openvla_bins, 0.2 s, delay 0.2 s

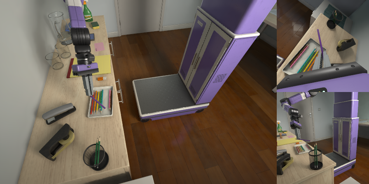R -243 4 674, 4 95 30, -56 28 -78, 7. Camera 649, -1 -63 -78

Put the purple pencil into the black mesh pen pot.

126 139 99 116 73 116 0
